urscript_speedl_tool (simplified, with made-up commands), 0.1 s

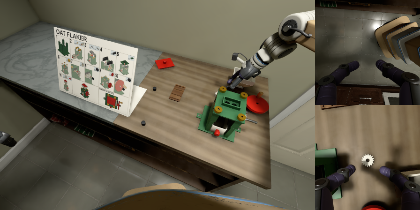R 327 483 472, -30 94 16, 55 3 84, 44, tips 0 -30 146, 0 30 146. L -363 316 136, 0 100 0, 95 0 -30, 30, tips 0 24 146, 0 -23 146. Base. Camera 571, 0 80 59, 100 0 0

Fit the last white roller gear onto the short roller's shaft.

right: speedl(in_tool([-0.015, 0.000, 0.047, -0.03, -0.11, -0.03]), a=5)
right: rq_move(167)
right: set_thumb([0.000, 0.000, 0.000])
right: set_index([0.000, 0.000, 0.000])
left: speedl(in_tool([0.000, 0.000, 0.000, 0.00, 0.00, 0.00]), a=5)
left: rq_move(195)
left: set_thumb([0.000, 0.000, 0.000])
left: set_index([0.000, 0.000, 0.000])
set_base([0.000, 0.000, 0.00])
